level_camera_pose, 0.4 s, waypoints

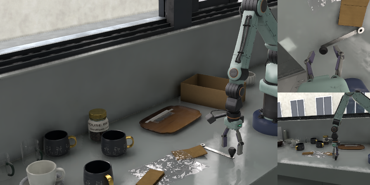R 291 691 1327, 0 100 0, -56 0 83, 58. Camera 731, -1 35 94, 100 3 0
R573673582500600500444500583058

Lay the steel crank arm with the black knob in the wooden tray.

R573676582500600500444500583058
